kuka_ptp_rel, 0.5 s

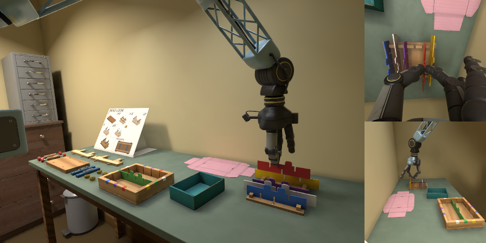R joints 32 54 -3 82 8 39 -35, 736 -440 904, 10 -1 -99, 99 -8 10, 0, tips 0 -12 175, 30 100 174, 0 8 177, -30 100 174. Torso joints 581. Base. Camera 47 -538 1122, 82 56 -13, 55 -83 -5

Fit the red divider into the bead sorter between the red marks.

PTP_REL {A1 -9.92, A2 -9.73, A3 -6.57, A4 17.15, A5 5.19, A6 -7.17, A7 21.16}
